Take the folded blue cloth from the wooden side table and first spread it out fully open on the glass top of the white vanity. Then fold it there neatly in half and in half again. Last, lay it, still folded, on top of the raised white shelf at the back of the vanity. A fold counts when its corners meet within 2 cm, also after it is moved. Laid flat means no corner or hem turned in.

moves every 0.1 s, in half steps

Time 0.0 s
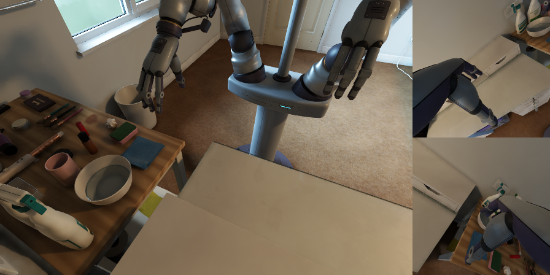C547 R469588370500600501451501413105t516488636i528615637m505616638r482616634 L571569355500600501549499587106t517512636i528385637m506384638r482384634

hold
R492516506500504500500t500506501i499494501m500494500r501494500
R479542513500510500500t500511501i499489501m500488500r501488500
R465568520500516500500t500511501i499488500m500488500r501488500
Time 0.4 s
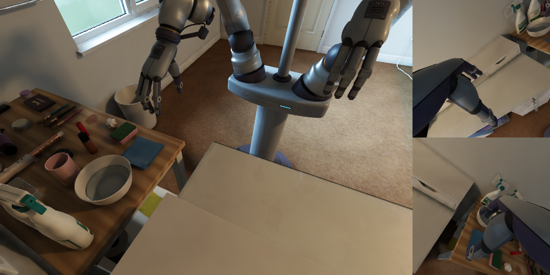C547 R466593371500600501447501415093t517496637i528606639m506607638r483607634 L571569355500600501549499587106t517512636i528385637m506384638r482384634

R457584526500520500500t500512500i499490500m500488500r501489500
R452592530500522500500t500511500i499490500m500488500r501489500
R452592530500522500500t500511500i499489500m500488500r501489500
R452594530500524500500t500510500i499490500m500490500r501489500
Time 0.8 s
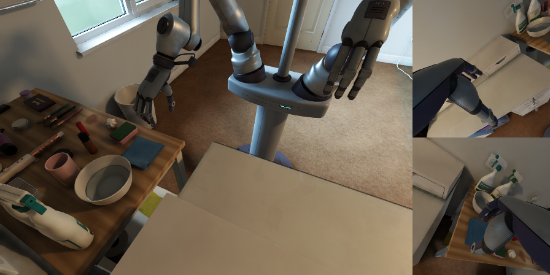C547 R456613378500600501434501425065t517510637i526592638m506592638r484593634 L571569355500600501549499587106t517512636i528385637m505384638r482384634

R453594528498524500500t500503500i500497500m500495500r500495500
R457594524498522500500t500502500i500496500m500497500r500497500
R461594516500516500500t500499500i500499500m500499500
R470584504500510500500t500506499i500496499m500498499
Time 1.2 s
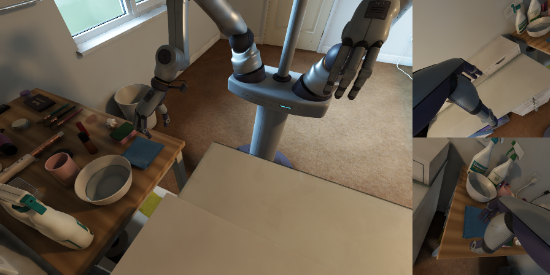C547 R447634382501600501424501435058t517513637i526588638m505588638r485588634 L571569355500600501549499587106t517512636i528385637m505384638r482384634

R478570499t500502500i500499500m500499500
R488544497t500504500i500497500m500498500
R496520498t500499500i500501500m500500501
Ri500501500m500501500
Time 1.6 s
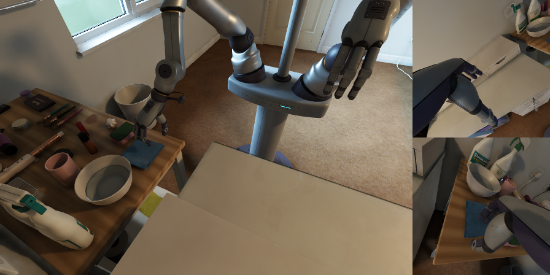C547 R445642382501600501423501436054t517516637i526587638m506587638r485588634 L571569355500600501549499587106t517512636i528385637m506384638r482384634

Rt500499500i500501500m500501500
hold
hold
R498514498
R498528496500500498500
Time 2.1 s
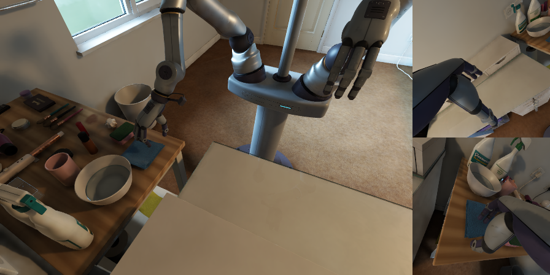C547 R445644382501600501423501436055t517516637i526587638m505587638r485588634 L571569355500600501549499587106t517512636i528385637m505384638r482384634

R498530496
R500524498
R500520500
R500518502
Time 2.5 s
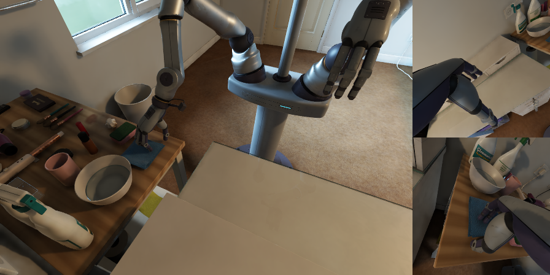C547 R444649381501600501423502436055t517516637i526587638m505587638r485588634 L571569355500600501549499587106t517512636i528385637m505384638r482384634

R500512500
hold
hold
R500506500
R500508500
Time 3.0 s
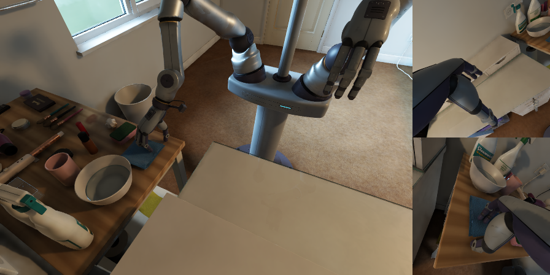C547 R444650381501600501423501436054t517516637i526587638m506587638r485588634 L571569355500600501549499587106t517512636i528385637m505384638r482384634

R500508500
hold
R502508502
Ri500502500m500502501
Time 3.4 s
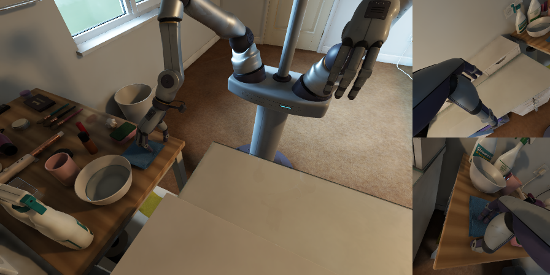C547 R444650381501600500423501436054t517516637i526586638m505586637r485588634 L571569355500600501549499587106t517512636i528385637m506384638r482384634

hold
Rt500503500i500498500m500498500r500497500
R502506500t500505500i500495500m500496500r500495500
R502504500t500505500m500496500r500495500
R502504502t500505500i500495500m500496500r500495500
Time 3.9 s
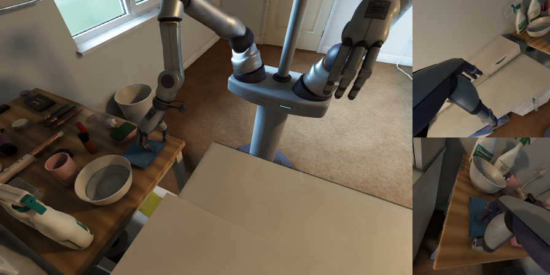C547 R444650381501600500423501436047t517520637i525583638m505584637r485584634 L571569355500600501549499587106t517512636i528385637m506384638r482384634

Rt500504500i500495500m500496500r500494500
Rt500504500i500495500m500496500r501494500
Rt500504500i500495500m500496500r501494500
Rt500504500i500495500m500496500r501494500
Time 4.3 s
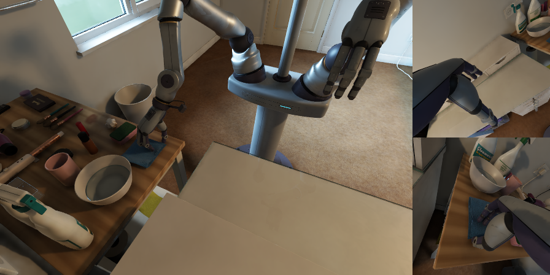C547 R444650381501600500423501436038t517524637i525579638m506579637r486577634 L571569355500600501549499587106t517512636i528385637m506384638r482384634

Rt500504500i500495500m500496501r501494500
Rt500504500i500495500m500496501r501494500
Rt499505500i500495500m500495500r501494500
Rt499505500i499495500m500495500r501494500
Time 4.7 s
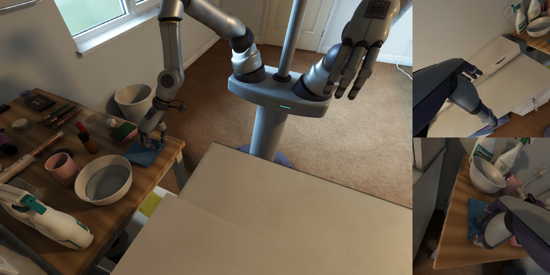C547 R444650381501600500423501436028t517529637i524574638m505574638r487569634 L571569355500600501549499587106t517512636i528385637m506384638r482384634

Rt500505500i499494500m500495500r501494500
Rt500505500i499494500m500495500r501494500
Rt500505500i499494500m500495500r501494500
Rt500506500i499493500m500495500r501494500
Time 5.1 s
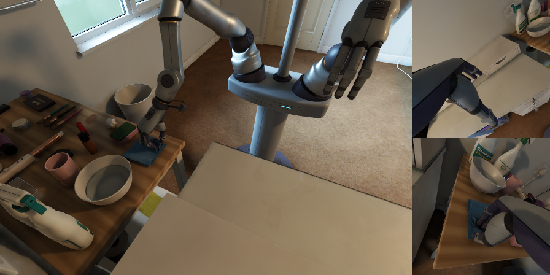C547 R444650381501600500423501436016t516535637i524568639m506568638r487561634 L571569355500600501549499587106t517512636i528385637m505384638r482384634

Rt500506499i499493499m500495500r501494500
Rt500506499i499492499m500495500r501494500
Rt500506500i499492499m500495500
Ri500498499m500495500
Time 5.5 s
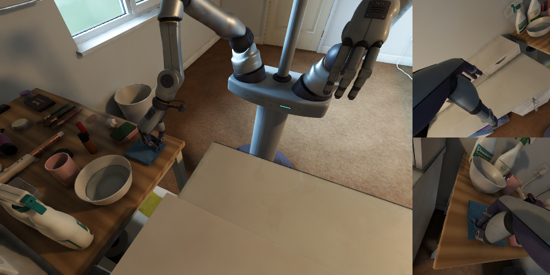C547 R444650381501600500423501436005t516540637i523562639m506562638r488554634 L571569355500600501549499587106t517512636i528385637m506384638r482384634

Rt501506500i500499499m500495500
Rt501508499m500495500
R502504500t500504499m500494500
R502500500m500494500
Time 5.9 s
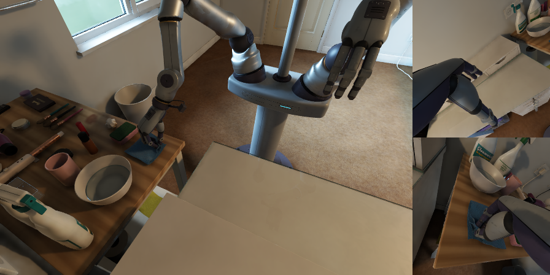C547 R444650381501600501423501436002t516542638i523563638m505557639r488553634 L571569355500600501549499587106t517512636i528385637m506384638r482384634

R502494500t501516495i499493498m500496498
R502488500t503527490i499487495m500494495
R500484500t504536484i499482492m500491493
hold
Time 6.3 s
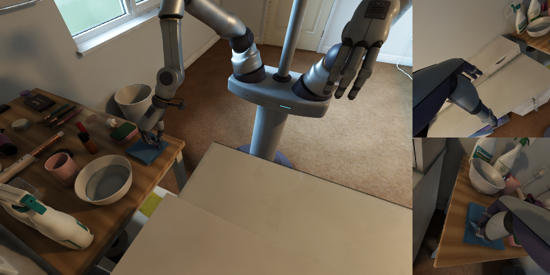C547 R445648381502600501423502436000t516544638i523560637m506560639r488553634 L571569355500600501549499587106t517512636i528385637m505384638r482384634

hold
Ri499484493
hold
R500496500 L500502500502500502500t500498501i500503501m500503500r500503500
R500476498500500502500 L494508500509496514500t500492501i499508501m500508500r501508500
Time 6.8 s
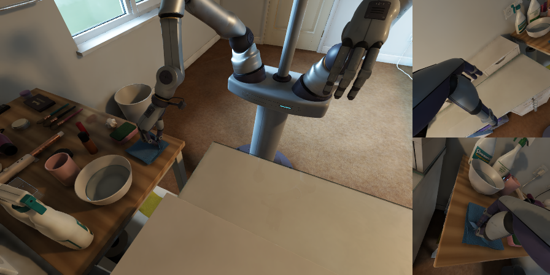C547 R445647381501600501423502436000t516544638i523560637m505560639r488553634 L570569355498600502549499587106t517511636i528387638m506386638r483386634

R502452498498500504500 L488516501519494529500t500489501i499511501m500512500r501512500
R504430496496500506500 L482524503524492535500t500487500i499511500m500512500r501512500
R506418496496500506500 L476530503526490537500t500489500i499509499m500512500r501512500
R506414496496500506500 L470536504528488537500t500489500i499509500m500512500r501512500
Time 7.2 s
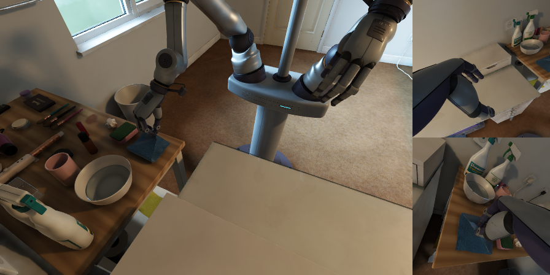C547 R445631380497600498423496436000t516544638i523560637m505560639r488553634 L565575357471594520543495590077t517495637i527401638m506402638r484402634

R504412496494500506500 L468540506528486539500t500487500i499510500m500512500r501512500
R504412494494500506500 L466542508526482539500t500488500i499511500m500512500r501512500
R506408494496500508500 L464544508526478539500t500490500i499510500m500512500r501512500
R506410496496500508500 L460542508526476539500t500491500i499511500m500507500r501506500
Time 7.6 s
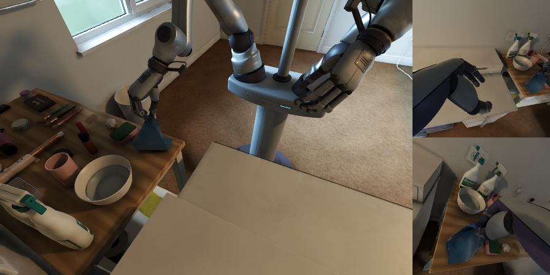C547 R446611379492599494423490437000t516544638i523560637m505561639r488553634 L556583359442575530532487594048t517481637i526415638m505418638r485417634

R504410496494500508500 L457538512524474537500t500493500i499506500m500505500r500505500
R506412492494500508500 L457536512520472535500t500497500i499506500m500504500r500504500
R513414489496500508500 L457534512516470531500t500501500i500502500m500501500
R519416481494500508500 L453532514513468525500t500496499i500505499m500502499
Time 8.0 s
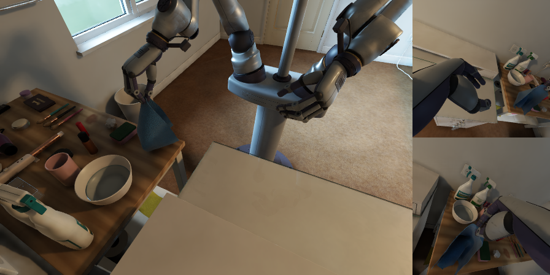C547 R448592377486598489424483437000t516544638i523560637m505561640r488553634 L545590361419554524515480597039t517477637i525421638m506421638r486422634

R525418475492502510500 L449528515507468520500t500498500i500501500m500501500
R532426466494510508500 L449526515503470516500t500497500i500503500
R536436460498522504500 L449524515499470512500t500501500i500499500
R544444454500528502500 L445524515496468508500t500501500
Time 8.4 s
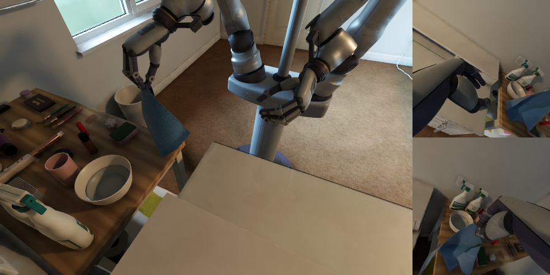C547 R455576369481597487419477447000t516544637i523560637m505561640r488553634 L534596363411545504494480598035t517474637i525423638m506422638r486422634

R548454452500530502500 L445522517492466502500
R553464447500530502500 L445520517488464499500
R555472443500530502500 L443522517486464497500
R553480445500528502500 L445522517484464495500
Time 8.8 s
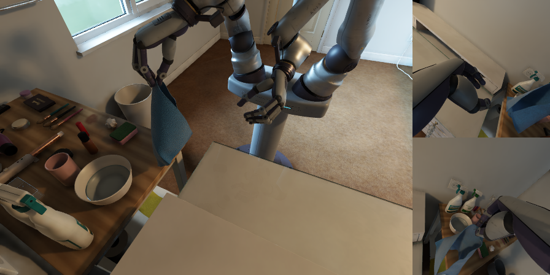C547 R466569358477597492409476466000t515544637i523560637m506561640r488553634 L522600366414545475468490594036t517475637i525422638m505422638r486422634

R551484447500526502500 L443522519482460495500
R542488458500522502500 L443522519482456499500
R530492467498516502500 L443522517484454501500
R515496483498508502500 L447522515486454503500
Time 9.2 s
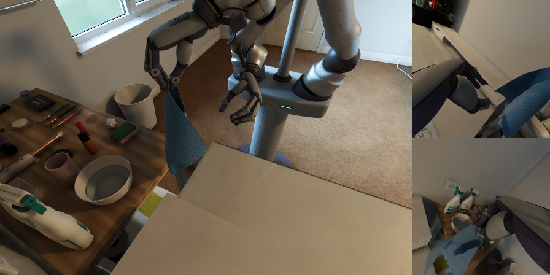C547 R475566349475597494405474480000t515544637i523560637m506561640r488553634 L511605368429541443438502578036t517475637i525422638m505422638r486422634

L453520514490454507500
L459516512494454510500
L467512510497458512500
R500500500 L484506505500476508500
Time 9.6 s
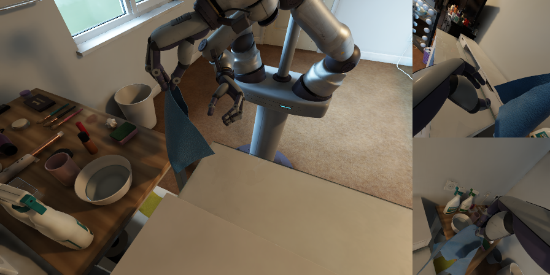C547 R475566349475597494406474480000t515544637i523560637m505561640r488553634 L504608370449535421416500554036t517475637i525422638m505422638r486422634

L494502500
hold
L500500498500500500500
hold
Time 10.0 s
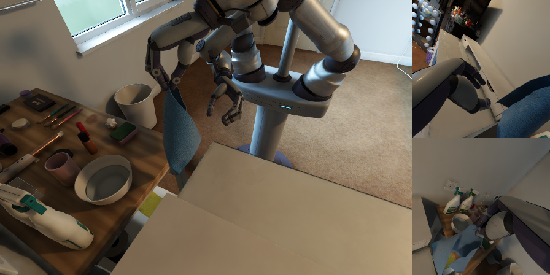C547 R475566349475597494406474480000t515544637i523560637m505561640r488553634 L504608370450534420415500553036t517475637i525422638m505422638r486422634

L500500500
hold
hold
hold
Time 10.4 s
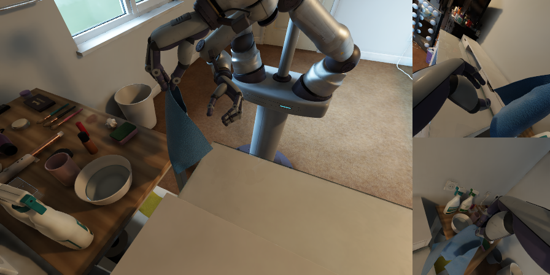C547 R475566349475597494406474480000t515544637i523560637m505561640r488553634 L504608370450534420415500553036t517475637i525422638m505422638r486422634

hold
hold
hold
hold
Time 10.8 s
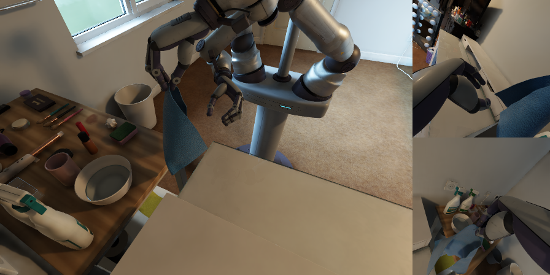C547 R475566349475597494406474480000t515544637i523560637m505561640r488553634 L504608370450534420415500553036t517475637i525422638m506422638r486422634

hold
hold
hold
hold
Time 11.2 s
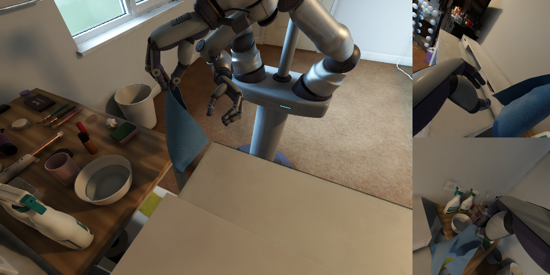C547 R475566349475597494406474480000t515544637i523560637m506561640r488553634 L504608370450534420415500553036t517475637i525422638m506422638r486422634

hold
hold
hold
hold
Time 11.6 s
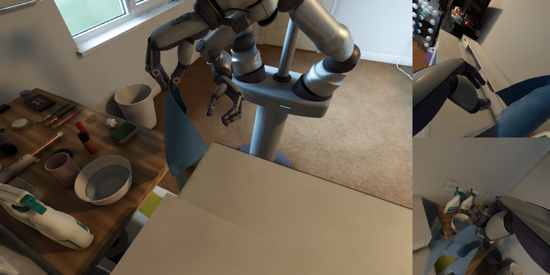C547 R475566349475597494406474480000t515544637i523560637m505561640r488553634 L504608370450534420415500553036t517475637i525422638m506422638r486422634

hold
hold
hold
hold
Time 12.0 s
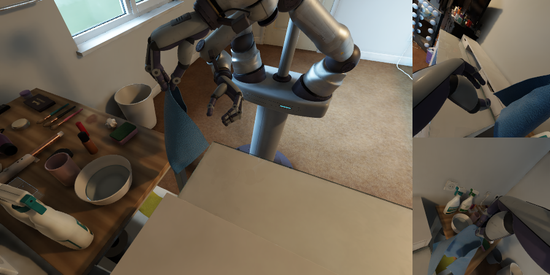C547 R475566349475597494406474480000t515544637i523560637m505561640r488553634 L504608370450534420415500553036t517475637i525422638m506422638r486422634

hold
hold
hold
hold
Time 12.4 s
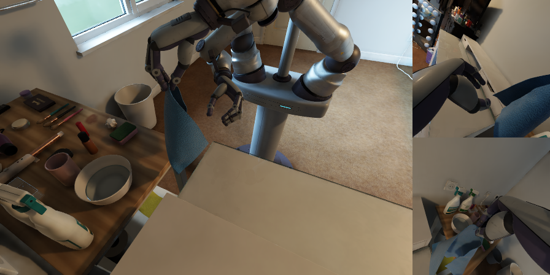C547 R475566349475597494406474480000t515544637i523560637m505561640r488553634 L504608370450534420415500553036t517475637i525422638m506422638r486422634

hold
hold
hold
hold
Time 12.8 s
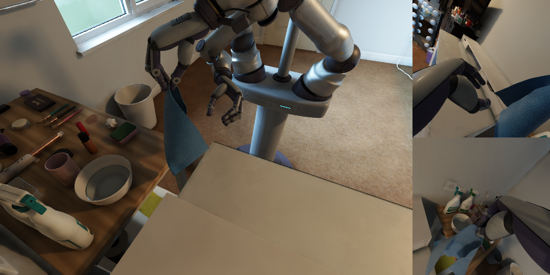C547 R475566349475597494406474480000t515544637i523560637m505561640r488553634 L504608370450534420415500553036t517475637i525422638m506422638r486422634

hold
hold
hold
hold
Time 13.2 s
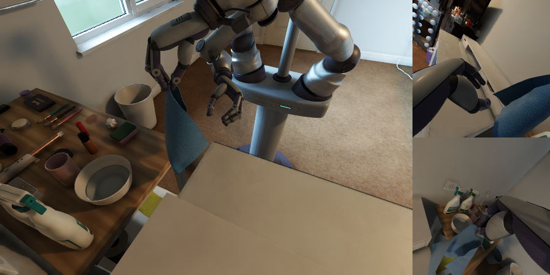C547 R475566349475597494406474480000t515544637i523560637m505561640r488553634 L504608370450534420415500553036t517475637i525422638m506422638r486422634

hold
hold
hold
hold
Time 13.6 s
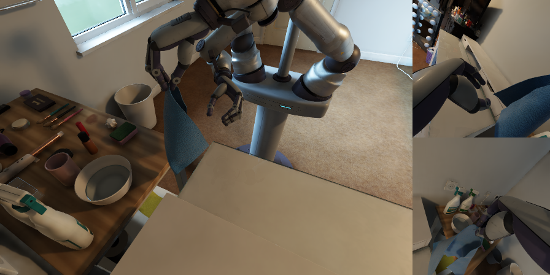C547 R475566349475597494406474480000t515544637i523560637m505561640r488553634 L504608370450534420415500553036t517475637i525422638m506422638r486422634

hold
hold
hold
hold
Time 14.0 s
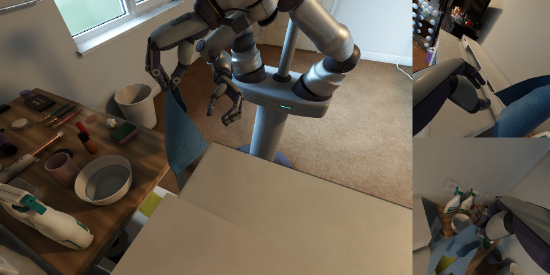C547 R475566349475597494406474480000t515544637i523560637m506561640r488553634 L504608370450534420415500553036t517475637i525422638m505422638r486422634

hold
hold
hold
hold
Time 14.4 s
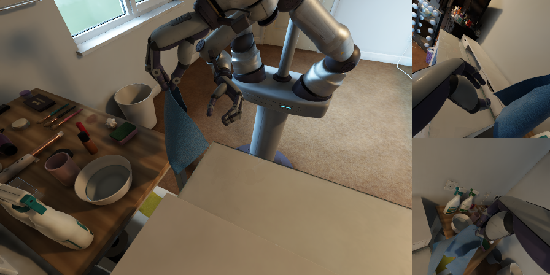C547 R475566349475597494406474480000t515544637i523560637m505561640r488553634 L504608370450534420415500553036t517475637i525422638m505422638r486422634

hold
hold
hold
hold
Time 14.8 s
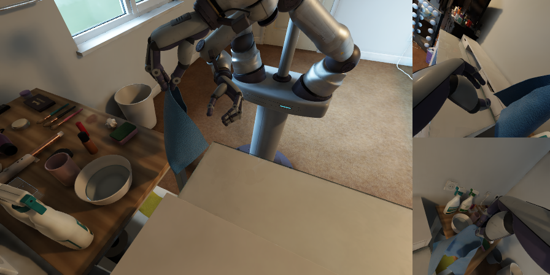C547 R475566349475597494406474480000t515544637i523560637m505561640r488553634 L504608370450534420415500553036t517475637i525422638m505422638r486422634

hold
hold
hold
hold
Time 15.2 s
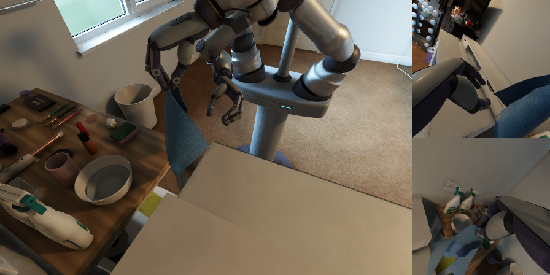C547 R475566349475597494406474480000t515544637i523560637m506561640r488553634 L504608370450534420415500553036t517475637i525422638m506422638r486422634

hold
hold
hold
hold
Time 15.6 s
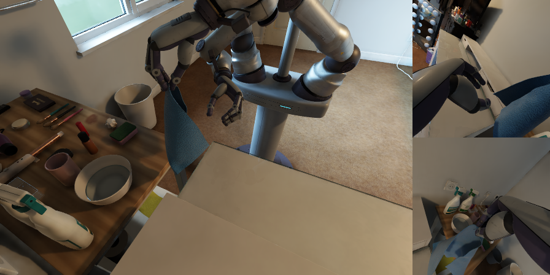C547 R475566349475597494406474480000t515544637i523560637m506561640r488553634 L504608370450534420415500553036t517475637i525422638m506422638r486422634

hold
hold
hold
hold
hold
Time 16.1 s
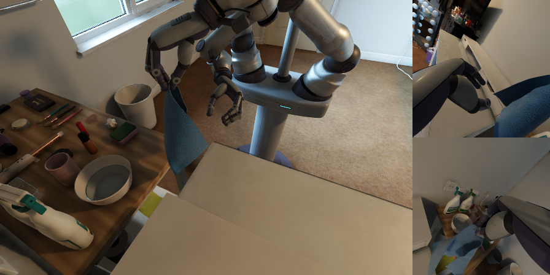C547 R475566349475597494406474480000t515544637i523560637m506561640r488553634 L504608370450534420415500553036t517475637i525422638m506422638r486422634

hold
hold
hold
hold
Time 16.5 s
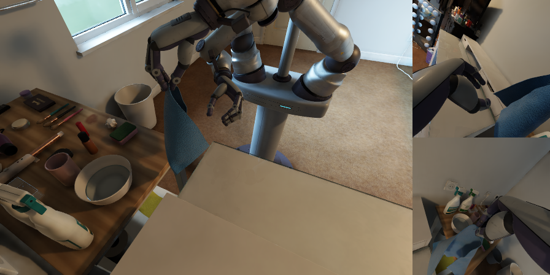C547 R475566349475597494406474480000t515544637i523560637m506561640r488553634 L504608370450534420415500553036t517475637i525422638m505422638r486422634

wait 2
L498500496500502500500
L493500474500510500500
L489502447500518500500
L484504429498524500500
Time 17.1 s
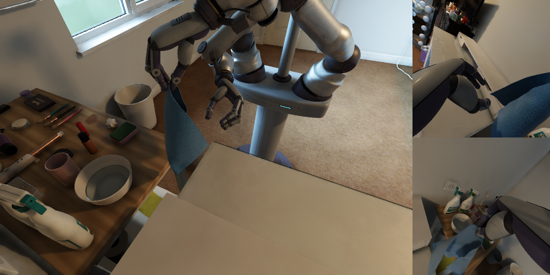C547 R475566349475597494406474480000t515544637i523560637m505561640r488553634 L502608364445534424419500559036t517475637i525422638m506422638r486422634

L480506421498528500500
L474512429500520500500
L469514440
L468516454
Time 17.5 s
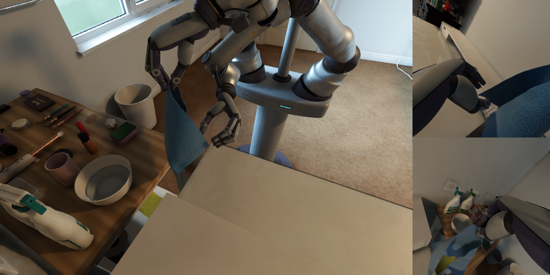C547 R475566349475597494406474480000t515544637i523560637m505561640r488553634 L496611349435534432428500570036t517475637i525422638m506422638r486422634

L472514465
L483508481
hold
hold
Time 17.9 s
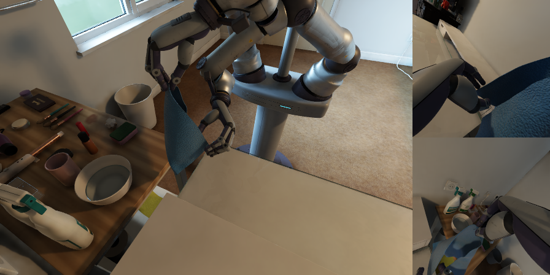C547 R475566349475597494406474480000t515544637i523560637m505561640r488553634 L492613344435534432428500569036t517475637i525422638m505422638r486422634

hold
hold
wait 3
Lt500497500i500503500m500503500r500503500
Lt500495500i500505500m500505500r500505500
